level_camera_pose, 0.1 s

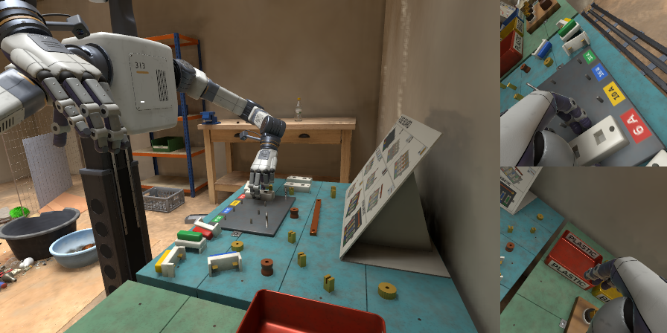R -225 48 369, 0 100 0, 92 0 -38, 96, tips 15 -12 123, 21 106 124, 4 106 125, -13 107 122, -28 104 102. L 18 304 842, -1 100 1, 36 0 93, 45, tips 15 -17 125, 24 -77 126, 7 -77 125, -10 -41 59, -22 -40 53. Base. Camera 1138, -1 25 97, 100 5 0
R444512342500600500592500462096t500500500i500500500m500500500r500500500l500500500 L505576461499600501536500593045t500500500i500500500m500500500r500500500l500500500 B500500500

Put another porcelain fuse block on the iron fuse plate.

L505571462499600501536500593046t500501500r500500505l501501503
